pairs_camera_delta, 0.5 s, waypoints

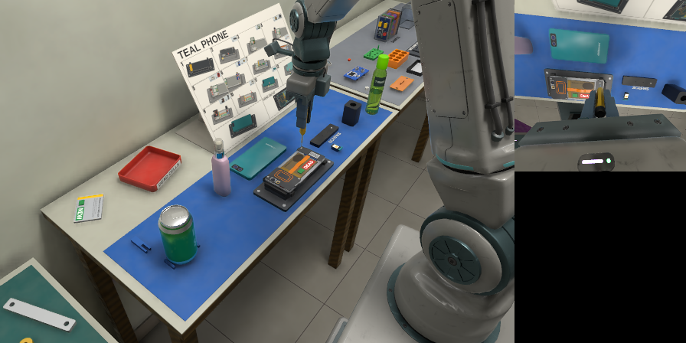R 103 -114 886, 0 75 66, 48 -58 66, 14. Base. Camera 1359, 0 -75 -67

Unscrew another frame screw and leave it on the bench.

position x=+2 y=+0 z=+0 rotation rx=-0.3 ry=+52.7 rz=+46.3 grip=-14 | base forward=+0 left=+0 turn_left=+0.0
